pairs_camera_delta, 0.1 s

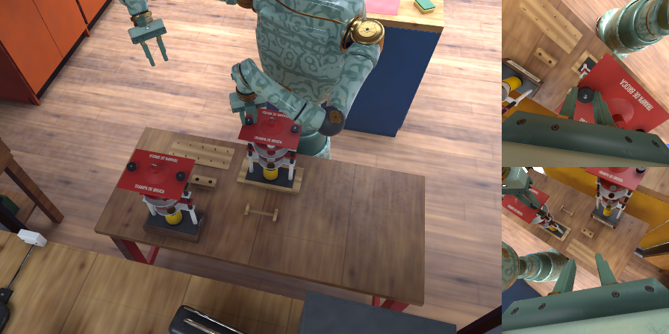R -308 -359 1352, 29 85 43, -86 43 -27, 36. L -7 -161 1372, 3 56 83, 97 -21 10, 28. Base. Camera 1365, -3 -57 -82

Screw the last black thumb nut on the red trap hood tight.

R: position x=+0 y=+0 z=+0 | L: position x=+0 y=+0 z=+0 grip=+20 | base forward=+0 left=+0 turn_left=+0.0
